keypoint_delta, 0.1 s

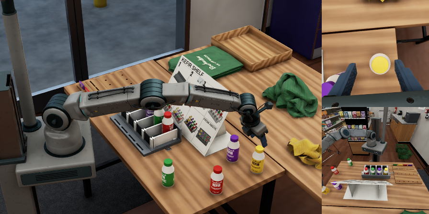R 390 1285 1593, 34 92 21, 52 0 -85, 62. Base. Camera 1438, 0 58 82, 100 0 0

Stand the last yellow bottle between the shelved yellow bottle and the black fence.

R506513495502499504506498496 B500500500
